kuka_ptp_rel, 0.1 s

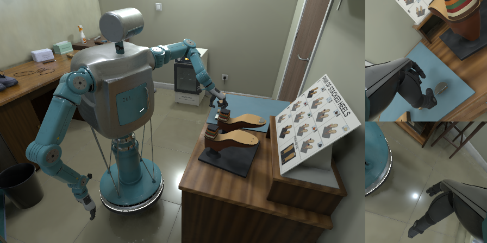R joints 31 50 -117 77 -15 -31 113, 107 -384 426, -49 -14 -86, 86 4 -50, 96, tips 15 -12 123, 21 106 124, 4 106 125. L joints 88 95 -102 129 33 -54 78, 423 435 815, 3 1 -100, -93 -35 -3, 20, tips 17 -22 106, 17 -71 107, 7 -43 74. Torso joints 221. Base. Camera 959 -607 1476, -52 66 -55, 78 62 1

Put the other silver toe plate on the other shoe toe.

R: PTP_REL {A1 -0.07, A2 0.00, A3 0.04, A4 -0.02, A5 -0.10, A6 -0.02, A7 0.07}
L: PTP_REL {A1 -0.04, A2 0.28, A3 -0.49, A4 0.13, A5 -0.62, A6 0.21, A7 0.47}
L: GRIP(20.2)
